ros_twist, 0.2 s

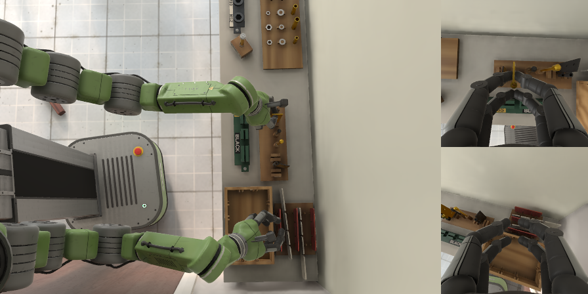R 619 -244 219, 66 12 -74, 18 -98 0, 12, tips 18 -14 147, 18 14 147, -18 14 146, -18 -14 146. L 671 72 115, 40 -5 -92, -11 -99 0, 0, tips 18 5 146, 18 -7 146, -18 -5 145, -18 5 145. Camera 495 -158 1261, 2 14 -99, 99 -14 0

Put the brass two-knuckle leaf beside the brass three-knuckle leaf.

right_twist: {linear: {x: 0.000, y: 0.000, z: 0.000}, angular: {x: 0.00, y: 0.00, z: 0.00}}
right_gripper: {position: 0.011}
right_thumb: {thumb_x: 0.000, thumb_y: 0.000, thumb_z: 0.000}
right_index: {index_x: 0.000, index_y: 0.000, index_z: 0.000}
right_middle: {middle_x: 0.000, middle_y: 0.000, middle_z: 0.000}
right_ring: {ring_x: 0.000, ring_y: 0.000, ring_z: 0.000}
left_twist: {linear: {x: -0.003, y: 0.002, z: 0.000}, angular: {x: 0.00, y: -0.04, z: -0.48}}
left_gripper: {position: 0.000}
left_thumb: {thumb_x: 0.000, thumb_y: 0.000, thumb_z: 0.000}
left_index: {index_x: 0.000, index_y: 0.000, index_z: 0.000}
left_middle: {middle_x: 0.000, middle_y: 0.000, middle_z: 0.000}
left_ring: {ring_x: 0.000, ring_y: 0.000, ring_z: 0.000}
